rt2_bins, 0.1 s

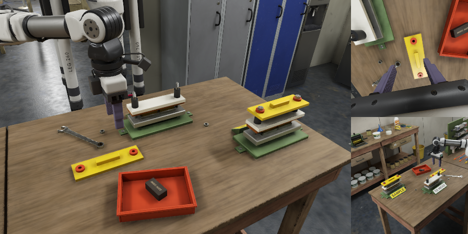R 710 -126 984, 1 0 -100, 100 0 1, 62. Base. Camera 1266 -254 1343, -74 40 -55, 47 88 1

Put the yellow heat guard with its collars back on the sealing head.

0 132 121 115 128 128 128 112 128 128 128
